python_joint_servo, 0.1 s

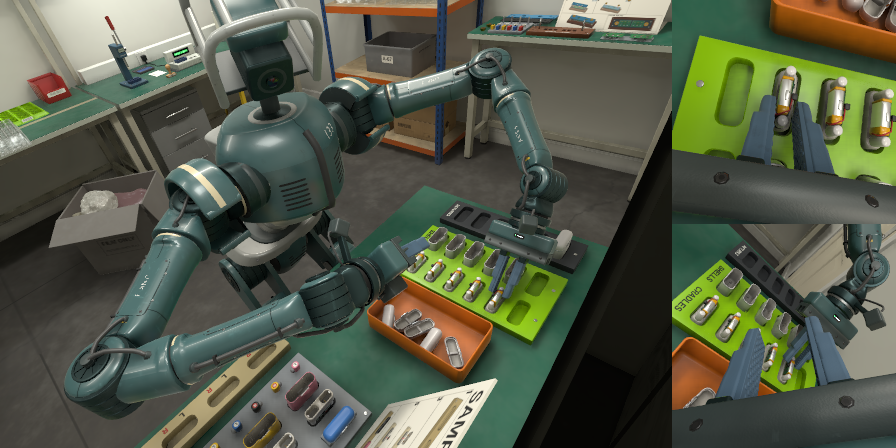R joints 79 59 -76 119 135 -40 71, 394 -43 174, 1 94 -34, 54 28 79, 36. L joints 107 37 -123 91 -38 43 -66, 507 80 37, 1 -63 -77, -100 0 -1, 16. Torso joints 265. Base. Camera 667 -430 643, -59 50 -63, 73 67 -15
right.servo_j([1.377, 1.032, -1.327, 2.084, 2.355, -0.694, 1.248])
right.gripper.move(0.036)
left.servo_j([1.869, 0.649, -2.146, 1.587, -0.656, 0.756, -1.148])
left.gripper.move(0.016)
torso.move(0.265)
base.move(0.000, 0.000, 0.000)

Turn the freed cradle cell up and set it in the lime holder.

right.servo_j([1.401, 1.038, -1.350, 2.083, 2.384, -0.690, 1.417])
left.servo_j([1.865, 0.650, -2.147, 1.587, -0.658, 0.754, -1.151])
left.gripper.move(0.027)
